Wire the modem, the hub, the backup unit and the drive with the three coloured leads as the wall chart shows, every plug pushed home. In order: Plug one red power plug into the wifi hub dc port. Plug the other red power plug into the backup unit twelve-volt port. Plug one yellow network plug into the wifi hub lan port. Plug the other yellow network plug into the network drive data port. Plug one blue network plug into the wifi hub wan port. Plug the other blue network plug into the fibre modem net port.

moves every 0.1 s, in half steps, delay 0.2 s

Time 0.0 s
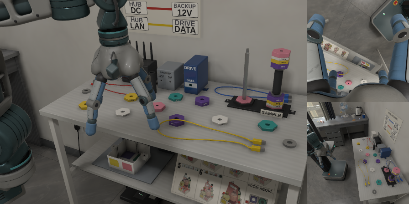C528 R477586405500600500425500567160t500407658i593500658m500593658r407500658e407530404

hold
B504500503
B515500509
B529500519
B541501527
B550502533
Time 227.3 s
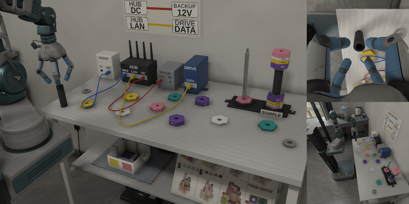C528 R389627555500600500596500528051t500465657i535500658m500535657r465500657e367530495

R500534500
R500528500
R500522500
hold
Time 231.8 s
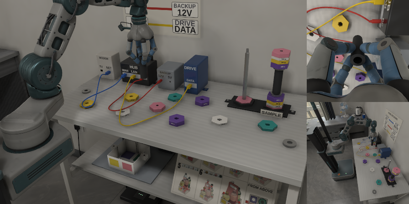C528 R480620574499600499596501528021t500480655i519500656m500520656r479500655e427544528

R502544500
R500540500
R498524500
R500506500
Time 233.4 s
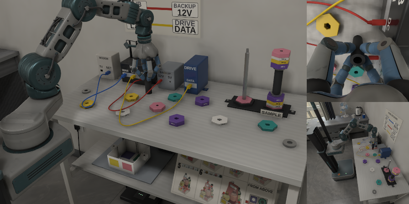C528 R483639576500600500596500528021t500480655i519500656m500520656r479500655e431550531

Rt500513494i476501486m500477487r522501488
Rt500504498i492500496m500492496r508500496
Rt500499500i501500500m500501500r499500500
Rt500497500i503500500m500503500r497500500
Rt500495500i505500500m500505500r495500500
Rt500488501i513500501m500512501r488500501
Rt500489501i513500501m500512501
Rt500492501i509500501m500509501r492500501
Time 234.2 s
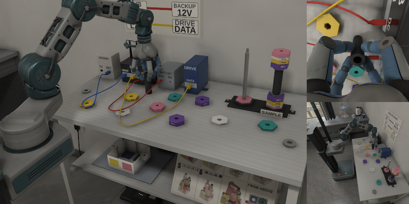C528 R483639575500600500596500528030t500475656i524500656m500524656r475500656e431550531

Rr497500501
hold
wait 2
R500478500
R500454500
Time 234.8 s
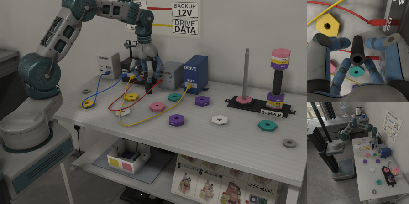C528 R483639575500600500596500528050t500466657i534500657m500535657r465500657e431550531

R500442500
R499440498
R493428494
R481420491
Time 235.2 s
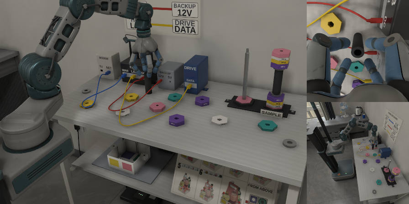C528 R483631575500600500596500528050t500465657i534500657m500535657r465500658e430548530

R456434496
R427458503
R403474510
R392484513
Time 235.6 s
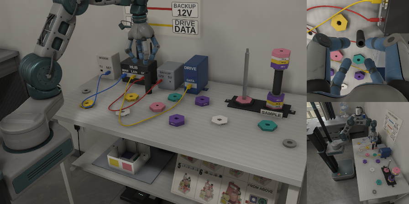C528 R478616574500600500596500528050t500465657i534500657m500535657r465500658e424543526

R390490513
R390490513
R388490512
R396490512
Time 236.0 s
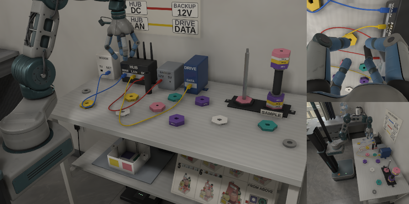C528 R456612576501600500596499528050t500465657i534500657m500535657r465500658e408537523

R437494508e458496494
R479498503
hold
hold
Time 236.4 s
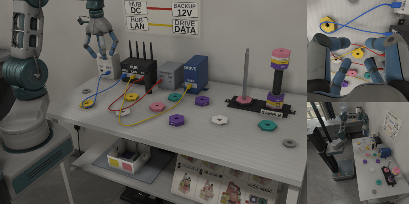C528 R435610578501600500596499528050t500465657i534500657m500535657r465500658e395534519

hold
hold
hold
hold
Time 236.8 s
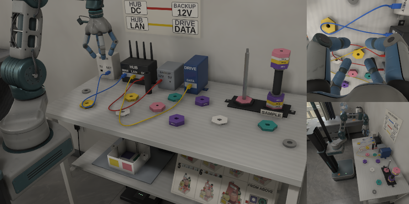C528 R435610578500600500596500528050t500465657i534500657m500535657r465500658e395535520

hold
hold
hold
hold
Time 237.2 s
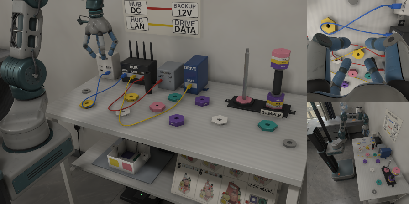C528 R435610578500600500596500528050t500465657i534500657m500535657r465500658e395535520

hold
hold
hold
hold
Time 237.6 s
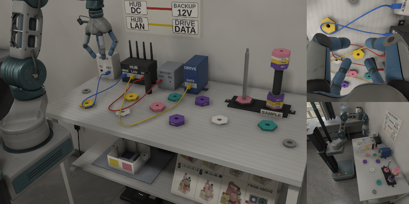C528 R435610578500600500596500528050t500465657i534500657m500535657r465500658e395535520

done
